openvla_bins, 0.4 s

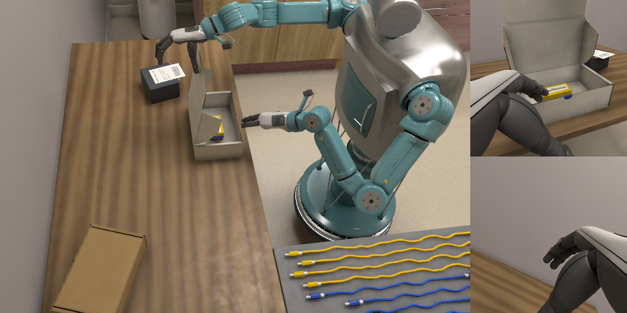R -187 -274 1294, -45 73 51, -89 -30 -36, 94, tips 10 -30 114, 21 79 125, 4 80 126. L 87 -115 1443, -26 2 97, 96 -6 26, 96, tips 15 12 123, 21 -106 124, 4 -106 125. Base. Camera 1940, 6 -62 -79

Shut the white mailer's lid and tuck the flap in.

127 126 129 128 128 128 250 128 128 128 128 128 128 128 128 128 86 171 89 137 145 116 255 128 128 128 128 128 128 128 128 128 128 128 128
